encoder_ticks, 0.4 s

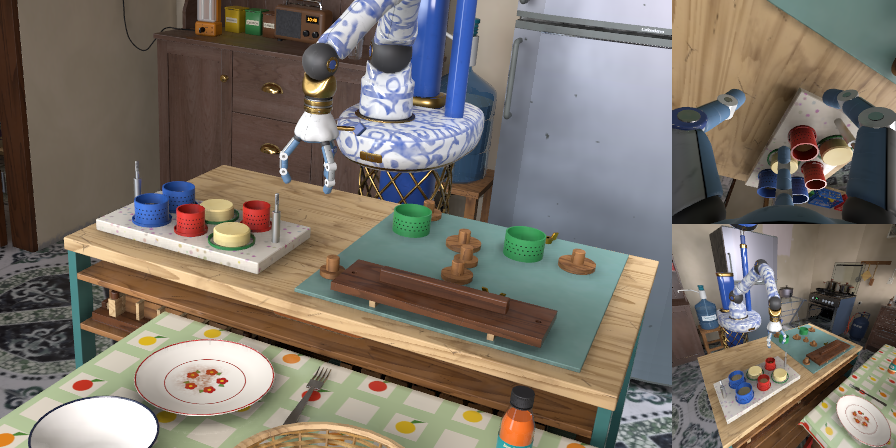R joints -33 44 -40 96 33 53 -15, 549 44 128, -1 -1 -100, 100 -7 -1, 97, tips 0 -56 147, 49 28 146, -49 28 147. Torso joints 567. Base. Camera 2034 784 698, -84 -39 -38, -44 90 6
1671,2545,1598,3139,2422,2653,1877,97,0,-56,147,49,28,146,-49,28,147,567,0,0,2048

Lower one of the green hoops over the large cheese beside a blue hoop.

1519,2537,1608,3171,2429,2633,2002,97,0,-57,146,50,28,146,-49,28,147,566,0,0,2048
